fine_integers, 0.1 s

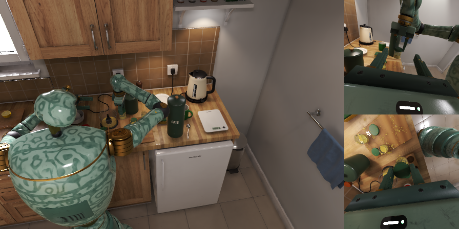R 448 -247 237, 0 0 -100, -97 25 0, 43. L 480 -63 291, -18 -98 2, -98 18 1, 70. Base. Camera -711 -297 1215, 73 -16 -67, -20 -98 2
44835,-24685,23674,-19262,24770,29,4330,47977,-6344,29090,10695,-12708,10733,6965,0,0,0

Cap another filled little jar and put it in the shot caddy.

45805,-22353,25623,-24540,19436,-93,3340,47874,-11215,26342,10758,-12694,10770,6965,-5,-4,3
